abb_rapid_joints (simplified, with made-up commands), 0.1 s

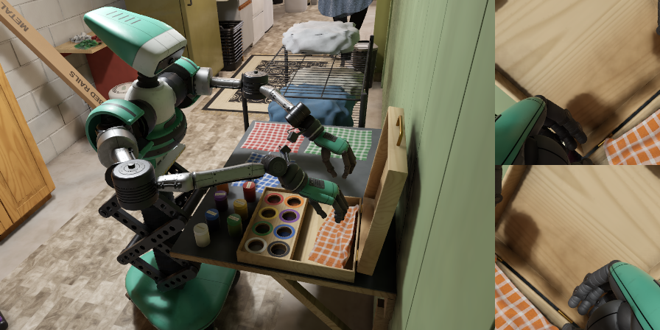R joints 102 54 -96 87 -112 43 -145, 682 -241 159, 20 7 -98, 97 16 21, 18, tips 15 30 124, 21 64 125, 4 63 125, -12 64 122, -28 66 109. L joints 94 12 -84 69 46 -60 56, 689 -49 158, 20 -6 -98, -96 18 -21, 17, tips 15 -31 124, 21 -63 125, 4 -63 125, -12 -63 122, -28 -66 109. Torso joints 218. Base. Camera 741 -1032 837, -28 79 -55, 96 28 -8
T_ROB_R: MoveAbsJ [102.4,53.7,-95.6,86.7,-112.0,42.7,-144.7], v10, fine, tool0;
T_ROB_R: g_MoveTo 18.1;
T_ROB_R: Set_thumb [15.3,30.3,123.9];
T_ROB_R: Set_index [21.3,63.7,125.0];
T_ROB_R: Set_middle [4.1,63.0,124.9];
T_ROB_R: Set_ring [-12.4,63.9,121.7];
T_ROB_R: Set_little [-27.8,65.7,109.4];
T_ROB_L: MoveAbsJ [94.0,12.4,-83.6,69.4,45.8,-59.6,55.6], v10, fine, tool0;
T_ROB_L: g_MoveTo 17.3;
T_ROB_L: Set_thumb [15.1,-30.7,124.3];
T_ROB_L: Set_index [21.1,-62.9,125.4];
T_ROB_L: Set_middle [3.8,-63.1,125.3];
T_ROB_L: Set_ring [-12.4,-63.5,121.7];
T_ROB_L: Set_little [-27.6,-65.9,109.2];
Set_torso [217.6];
Set_base [0.0,0.0,0.0];

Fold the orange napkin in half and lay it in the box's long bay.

T_ROB_R: MoveAbsJ [102.7,54.4,-95.5,87.9,-112.5,43.0,-144.1], v150, fine, tool0;
T_ROB_R: g_MoveTo 17.9;
T_ROB_R: Set_thumb [15.3,30.1,123.9];
T_ROB_R: Set_index [20.9,63.2,124.9];
T_ROB_R: Set_middle [4.0,62.4,125.0];
T_ROB_R: Set_little [-27.8,65.6,109.4];
T_ROB_L: MoveAbsJ [94.1,13.0,-83.5,70.8,45.5,-60.2,56.2], v150, fine, tool0;
T_ROB_L: g_MoveTo 17.2;
T_ROB_L: Set_thumb [15.1,-30.5,124.3];
T_ROB_L: Set_index [21.1,-62.3,125.7];
T_ROB_L: Set_middle [4.0,-63.1,125.5];
T_ROB_L: Set_ring [-12.4,-63.4,121.7];
T_ROB_L: Set_little [-27.5,-65.9,109.2];
Set_base [14.2,-2.3,0.0];
